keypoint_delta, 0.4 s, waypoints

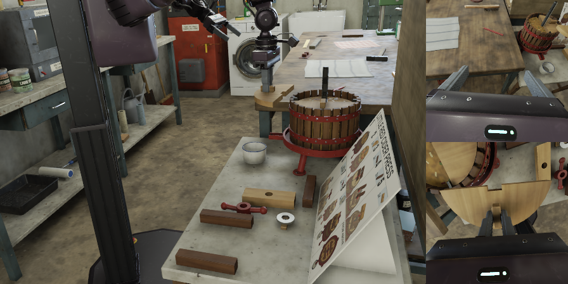R 147 337 1175, 0 100 0, -48 0 -88, 15. L 64 245 1680, 72 57 -38, -47 0 -88, 110. Base. Camera 624, -3 40 92, 100 7 0

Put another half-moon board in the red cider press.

R503501505494499491503499506 L503503505499500499499500499 B536563500
